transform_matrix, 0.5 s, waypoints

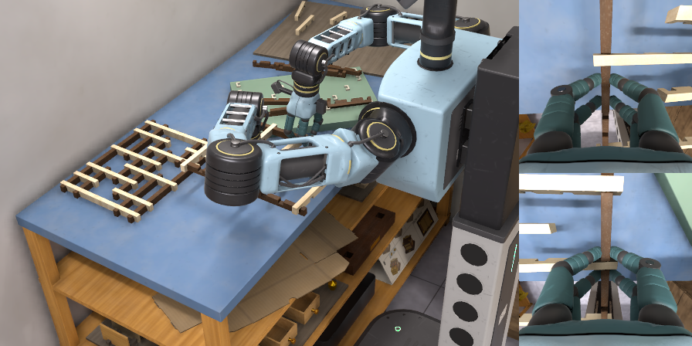R 373 -11 893, 9 1 -100, 1 -100 -1, 5, tips 19 -10 130, 19 11 131, -19 10 130, -19 -11 131. L 376 209 891, 9 -6 -99, -1 -100 6, 5, tips 19 11 130, 19 -11 131, -19 -11 131, -19 11 131. Base. Camera -434 1244 1911, 48 -64 -60, -82 -56 -6
right matrix: 0.995 0.012 0.095 0.373 0.011 -1.000 0.009 -0.011 0.095 -0.008 -0.995 0.893; gripper: 0.005; thumb: 0.019 -0.010 0.130; index: 0.019 0.011 0.131; middle: -0.019 0.010 0.130; ring: -0.019 -0.011 0.131
left matrix: 0.996 -0.010 0.088 0.376 -0.004 -0.998 -0.062 0.209 0.089 0.061 -0.994 0.891; gripper: 0.005; thumb: 0.019 0.011 0.130; index: 0.019 -0.011 0.131; middle: -0.019 -0.011 0.131; ring: -0.019 0.011 0.131
base: 0.000 0.000 0.000

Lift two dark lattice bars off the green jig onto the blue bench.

right matrix: 0.995 0.014 0.096 0.373 0.013 -1.000 0.010 -0.011 0.096 -0.009 -0.995 0.893; gripper: 0.000; thumb: 0.019 0.008 0.121; index: 0.019 -0.018 0.114; middle: -0.019 -0.019 0.112; ring: -0.019 0.019 0.112
left matrix: 0.996 -0.013 0.089 0.376 -0.008 -0.998 -0.062 0.209 0.090 0.061 -0.994 0.891; gripper: 0.000; thumb: 0.019 -0.005 0.123; index: 0.019 0.020 0.112; middle: -0.019 0.020 0.111; ring: -0.019 -0.019 0.112
base: -0.001 0.013 0.002
